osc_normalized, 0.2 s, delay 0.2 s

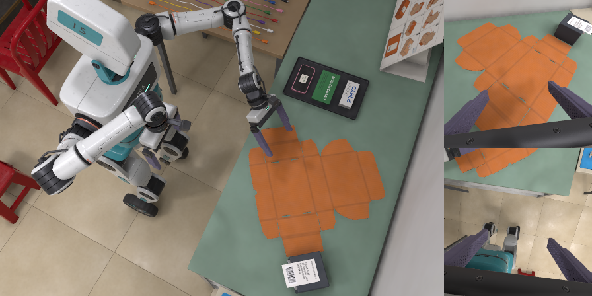R 339 -154 1256, 0 0 -100, 0 -100 0, 128. L 620 109 1005, 59 -27 -76, -19 -96 19, 128. Base. Camera 738 -504 2422, -19 33 -93, 91 42 -4

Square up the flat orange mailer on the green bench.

[0.000, 0.000, 0.000, 0.000, 0.000, 0.000, -1.00, -0.024, 0.003, -0.024, -0.015, 0.049, 0.032, -1.00, 0.000, 0.000, 0.000]
